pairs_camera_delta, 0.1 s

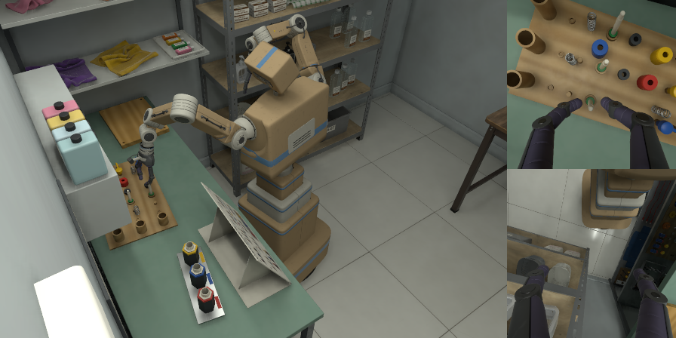R 6 -432 2177, 1 73 68, -68 50 -53, 126, tips 0 -74 146, 0 74 147. L -477 47 1840, -20 82 53, -73 -49 47, 27, tips 0 22 146, 0 -22 147. Base. Camera 1400, -1 -73 -68

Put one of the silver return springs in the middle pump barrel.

R: position x=+0 y=+0 z=+0 rotation rx=-0.1 ry=+0.0 rz=-0.1 index index_x=+0 index_y=+0 index_z=+0 | L: position x=-28 y=-29 z=+36 rotation rx=-0.8 ry=+5.8 rz=+7.8 grip=+1 thumb thumb_x=+0 thumb_y=+0 thumb_z=+0 index index_x=+0 index_y=-1 index_z=+0 | base forward=+0 left=+0 turn_left=+0.0
